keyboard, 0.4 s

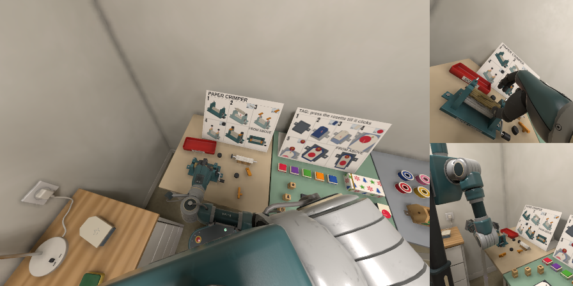R -57 665 271, 15 82 55, 16 -57 81, 45, tips 15 17 124, 24 77 125, 7 77 125, -10 40 66, -22 39 59. Base. Head -17 57. Camera 779, 0 84 54, 100 0 0

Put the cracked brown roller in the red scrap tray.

> a2 f12 w5 i1 e2 j1 x1
